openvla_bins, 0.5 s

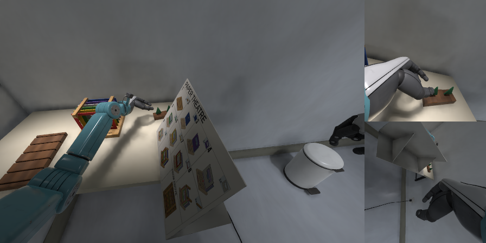R 389 57 323, 19 55 82, -81 -39 45, 14, tips 15 26 124, 15 67 126, 6 43 74. L -167 -78 709, 77 18 61, 43 56 -71, 11, tips 15 -28 124, 16 -66 125, 6 -43 74. Base. Camera 1268, 0 -75 -66

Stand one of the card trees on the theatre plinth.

128 128 128 128 128 128 39 128 128 128 128 128 128 128 128 128 128 139 136 128 128 128 31 128 128 128 128 128 128 128 128 128 128 128 128
